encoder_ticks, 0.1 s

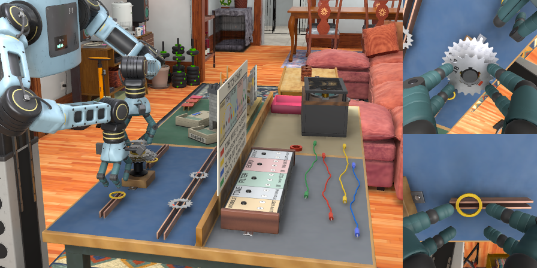R joints 32 47 -74 118 -137 83 -22, 316 -148 869, 0 0 -100, 0 -100 0, 38, tips 18 -27 111, 19 27 112, -19 27 111, -19 -27 112. L joints 47 20 -77 112 -129 101 -65, 329 7 961, 0 0 -100, -85 -53 0, 48, tips 19 32 131, 19 -32 132, -19 -32 131, -19 33 131. Torso joints 826. Base. Camera 899 -1581 1482, -22 93 -29, 97 23 -1
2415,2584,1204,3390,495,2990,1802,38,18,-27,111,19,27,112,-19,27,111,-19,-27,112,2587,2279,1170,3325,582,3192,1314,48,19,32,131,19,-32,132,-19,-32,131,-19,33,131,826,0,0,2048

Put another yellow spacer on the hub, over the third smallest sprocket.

2398,2563,1186,3337,465,2947,1792,38,18,-28,111,19,27,111,-19,28,111,-19,-28,111,2580,2281,1159,3313,570,3174,1309,33,19,17,128,19,-10,126,-19,-10,125,-19,11,126,826,0,0,2048
